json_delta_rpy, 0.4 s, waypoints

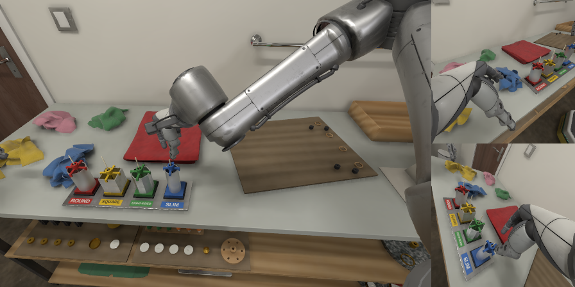R 551 -1 185, 4 8 -100, 93 35 6, 18, tips 15 27 134, 16 75 136, 7 47 80, -11 44 71. L 640 490 146, -26 -43 -87, -85 53 0, 104, tips 9 10 133, 25 -112 135, 7 -113 135, -11 -113 131. Base. Head -15 40. Camera 138 -20 536, 74 -20 -64, -26 -97 0

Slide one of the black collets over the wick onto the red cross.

{"right": {"position": {"x": 0.0, "y": 0.0, "z": -0.2}, "grip": 0.92, "thumb": {"thumb_x": -5.8, "thumb_y": -36.7, "thumb_z": -1.0}, "index": {"index_x": 7.1, "index_y": 36.0, "index_z": -0.9}, "middle": {"middle_x": -1.1, "middle_y": 56.9, "middle_z": 54.9}, "ring": {"ring_x": 0.0, "ring_y": 0.3, "ring_z": -0.2}}, "left": {"position": {"x": 0.1, "y": 0.0, "z": -0.1}}, "base": {"forward": -0.1, "left": -0.1, "turn_left": 0.0}}
